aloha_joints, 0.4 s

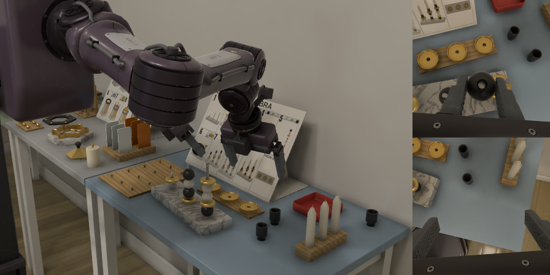R joints 116 104 -124 132 -61 -15 96, 392 -346 270, 41 13 -90, 29 -96 0, 110. L joints 64 16 -89 107 -66 -59 141, 443 -73 216, 56 -22 -80, -37 -93 0, 34. Torso joints 919. Base. Camera -353 -1063 709, 60 72 -34, 77 -64 0
[1.110, 0.288, -1.552, 1.860, -1.154, -1.025, 2.459, 0.31, 2.020, 1.821, -2.172, 2.297, -1.065, -0.260, 1.674, 1.00, 0.919, 0.000, 0.000, 0.000]

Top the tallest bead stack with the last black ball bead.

[1.130, 0.193, -1.557, 1.785, -1.119, -0.989, 2.383, 0.26, 2.020, 1.820, -2.172, 2.299, -1.065, -0.262, 1.676, 1.00, 0.919, 0.000, 0.000, 0.000]
